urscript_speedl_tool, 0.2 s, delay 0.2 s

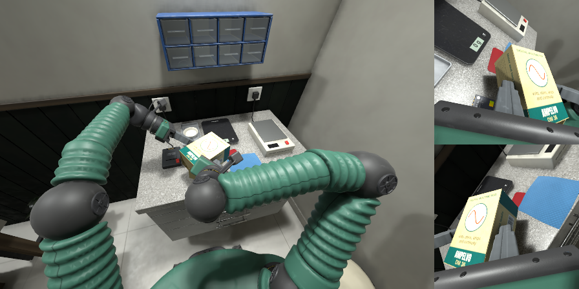R -3 410 311, 6 63 77, 84 39 -39, 0. L -95 409 409, 77 64 2, 33 -38 -86, 0. Base. Head -14 45. Camera 1317, 0 71 70, 100 0 0

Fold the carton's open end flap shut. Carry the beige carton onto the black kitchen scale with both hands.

speedl(in_tool([0.000, 0.000, 0.000, 0.00, 0.00, 0.00]), a=5) # right
rq_move(254) # right
speedl(in_tool([0.000, 0.000, 0.000, 0.00, 0.00, 0.00]), a=5) # left
rq_move(255) # left
set_base([0.041, -0.073, 0.00])
set_head([0.00, 0.00])
